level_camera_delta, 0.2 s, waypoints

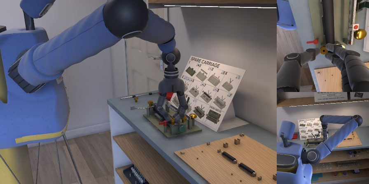R 121 502 1223, 0 100 1, 98 0 18, 13, tips 0 -18 175, 15 18 178, -15 17 177. Base. Camera 597, -1 30 95, 100 5 0

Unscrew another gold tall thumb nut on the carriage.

R500500499499455499487t500505498i500494498m500495499 B500500500
